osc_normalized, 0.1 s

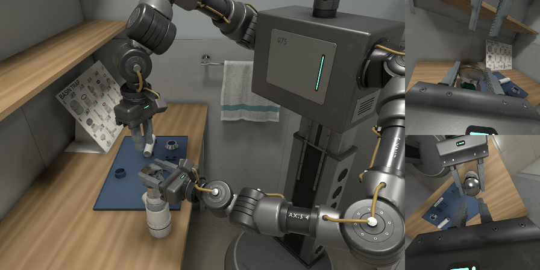R 589 -82 318, 0 0 -100, 92 40 0, 26. L 585 -71 234, 39 -92 0, -92 -39 0, 55. Base. Camera 815 502 729, -48 -69 -54, -81 58 -2

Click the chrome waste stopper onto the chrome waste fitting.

[0.000, 0.000, 0.000, 0.000, 0.000, 0.000, 0.53, 0.000, 0.000, -0.016, 0.000, 0.000, 0.000, 0.19, 0.000, 0.000, 0.000]
